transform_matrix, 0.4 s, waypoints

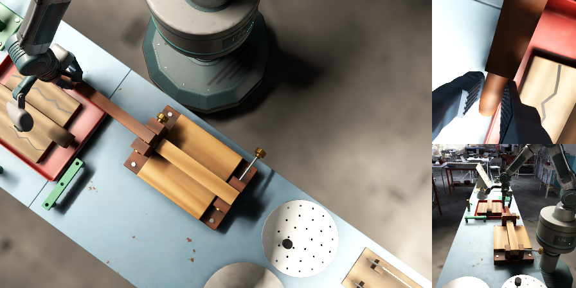R -35 -471 48, 6 0 -100, 17 -99 1, 26. Base. Camera 437 -390 1314, -6 6 -100, 71 71 0
matrix: 0.983 0.171 0.064 -0.035 0.171 -0.985 0.000 -0.471 0.063 0.011 -0.998 0.048; gripper: 0.026
base: 0.000 0.000 0.000

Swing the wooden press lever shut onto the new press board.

matrix: 0.983 0.172 0.064 -0.042 0.172 -0.985 0.006 -0.471 0.064 0.005 -0.998 0.095; gripper: 0.022
